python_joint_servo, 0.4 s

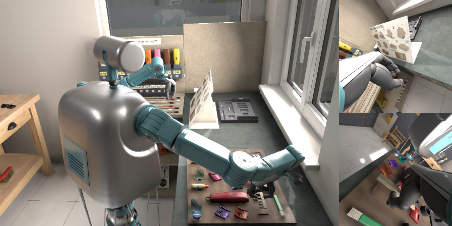R joints 42 61 -38 62 93 -109 -138, 356 -495 56, 0 1 -100, -66 75 1, 12, tips 17 27 107, 17 65 108, 6 45 64. L joints 71 33 -47 101 46 -105 54, 547 204 256, -15 -4 -99, -97 -18 15, 18, tips 15 -31 124, 21 -63 125, 4 -63 125. Torso joints 327. Base. Camera -486 -880 878, 62 65 -44, 71 -70 -5
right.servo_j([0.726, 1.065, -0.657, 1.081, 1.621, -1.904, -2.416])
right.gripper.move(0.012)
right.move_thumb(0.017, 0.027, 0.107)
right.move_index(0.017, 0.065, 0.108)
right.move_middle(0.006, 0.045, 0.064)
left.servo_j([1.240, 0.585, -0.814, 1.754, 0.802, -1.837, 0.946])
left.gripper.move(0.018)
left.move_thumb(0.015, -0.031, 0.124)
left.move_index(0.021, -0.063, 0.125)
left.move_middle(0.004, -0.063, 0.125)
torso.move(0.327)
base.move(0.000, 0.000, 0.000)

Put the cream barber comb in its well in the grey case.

right.servo_j([0.775, 1.052, -0.709, 1.251, 1.876, -1.828, -2.006])
right.gripper.move(0.000)
right.move_thumb(0.017, 0.034, 0.104)
right.move_index(0.019, 0.056, 0.104)
right.move_middle(0.006, 0.045, 0.063)
left.servo_j([1.412, 0.235, -0.908, 1.134, 0.846, -1.895, 1.196])
left.move_thumb(0.015, -0.030, 0.124)
left.move_middle(0.004, -0.063, 0.126)
torso.move(0.326)
